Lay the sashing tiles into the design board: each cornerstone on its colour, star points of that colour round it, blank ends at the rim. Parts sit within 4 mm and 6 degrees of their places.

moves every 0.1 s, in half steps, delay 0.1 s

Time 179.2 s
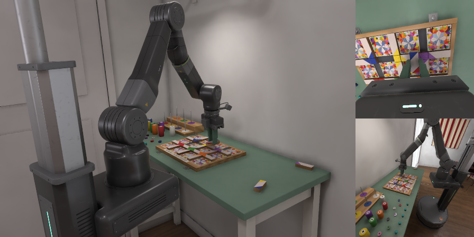C514 R527606562501600510549508413021e488470522

R417502586504494500500
R425506576
R437510563504498500500
R458508543
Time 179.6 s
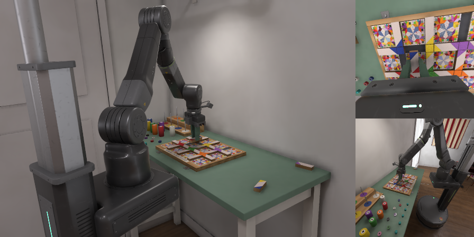C514 R512607577501599511551509415021e478472530

R474506524502498501500
R488502509
hold
R501498498
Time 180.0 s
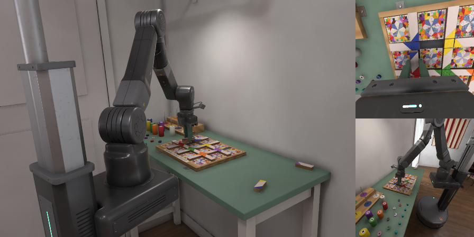C514 R507608582500599512552510415021e476474532

hold
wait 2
R502498497
R503498495
hold
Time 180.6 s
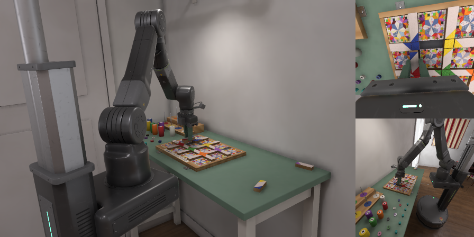C514 R508608582500599512552511415021e476474532

hold
hold
R496508495
R492518493
R496518495497500505500
